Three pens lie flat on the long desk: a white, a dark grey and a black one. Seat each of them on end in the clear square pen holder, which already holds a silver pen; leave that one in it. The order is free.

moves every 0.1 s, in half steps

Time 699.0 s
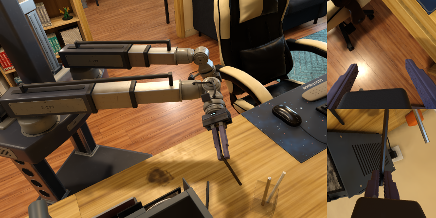C539 R528637360497527404589457486007e505620422 L548679473533594492485497401080e503620484

R556446508479510534500
R560448509479510532500
R558458507485510527500
R548468504489506520500
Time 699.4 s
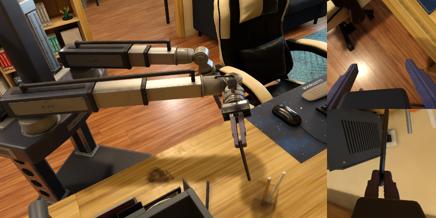C539 R540628362486512402596475484007e523620425 L548679473533594492485497401080e503620484

R529482499
R508492500497500503500
hold
hold
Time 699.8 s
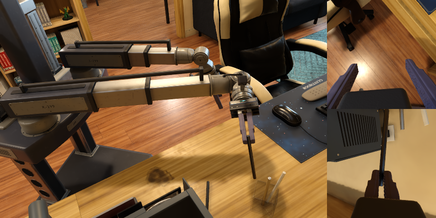C539 R544626363485508402596480483007e528620425 L548679473533594492485497401080e503620484

hold
R496500476500502500500
R493504455502502499500
R500518442509500498500
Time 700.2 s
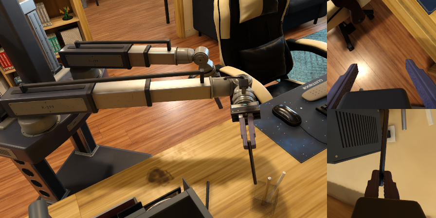C539 R543626357484510402596479482007e528620421 L548679473533594492485497401080e503620484

R511532449516498496500
R512544460520500495500
R507548471522500495500
R502546478522500495500
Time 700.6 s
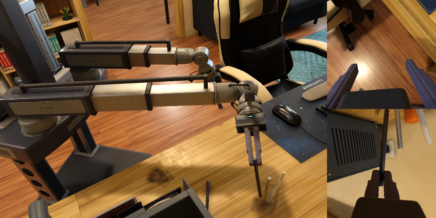C539 R545635350485523404596479480007e530620413 L548679473533594492485497401080e503620484

R499544479521500497500
R498540483519500497500
R498536483517500496500
R498532483517500496500
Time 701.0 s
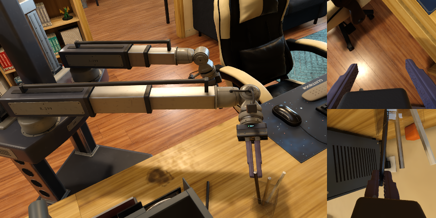C539 R545642346485535407595480477007e530620408 L548679473533594492485497401080e503620484

R500530485515500498500
R499528487515498498500
R499524487513500497514
R498514491
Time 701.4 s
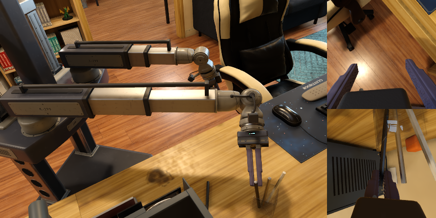C539 R545648343486545412595481475007e529620403 L548679473533594492485497401080e503620484

R499504498502500499500
hold
hold
R500498500
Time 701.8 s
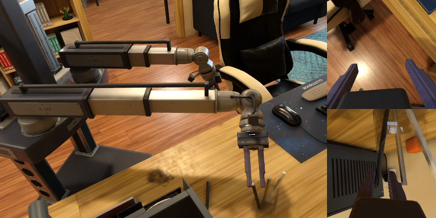C539 R545649343486545412595481476021e529620402 L548679473533594492485497401080e503620484

hold
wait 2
R501488521496500501500
R506476543489500503500
R509454562478500505500
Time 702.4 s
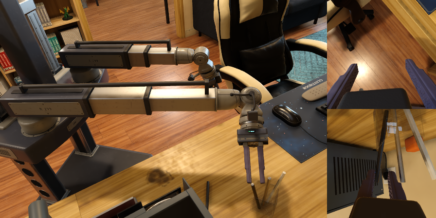C539 R546647347486543411595481476021e530620406 L548679473533594492485497401080e503620484

R510438567471502501500
R500446556471510491500
R490466539479518476511
R484486521488522468500
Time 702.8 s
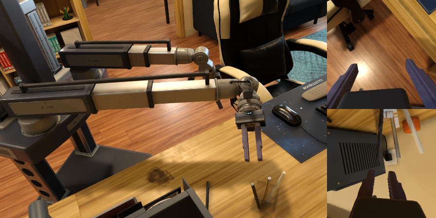C539 R546638358482528406592471474021e532620418 L548679473533594492485497401080e503620483

R482500514492522465500
R482508508496522466500
R480512507497522464500
R480512505497522464500
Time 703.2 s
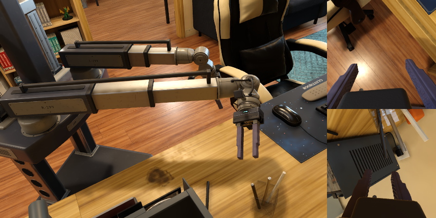C539 R543639360475530408578449463032e533620419 L548679473533594492485497401080e503620484

R480514505497522464500
R481514503497524464500
R481516503497524464500
R481516503496522466500
